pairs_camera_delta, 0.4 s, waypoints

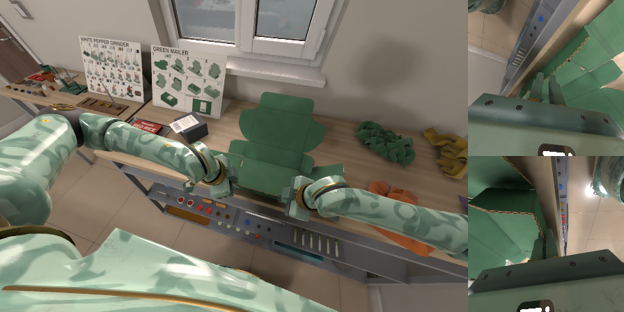R 160 141 540, -23 26 94, -29 90 -32, 3. L 2 93 529, 41 38 83, -12 -88 46, 13. Base. Head 17 52. Camera 564, 0 -62 -78

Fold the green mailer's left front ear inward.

R: position x=+0 y=+0 z=+0 rotation rx=+0.0 ry=-0.1 rz=+0.2 grip=-3 | L: position x=-38 y=-3 z=+2 rotation rx=-10.6 ry=-14.9 rz=-27.5 grip=-4 | base forward=+0 left=+0 turn_left=+0.0 | head pan=-0.2 tilt=+0.0
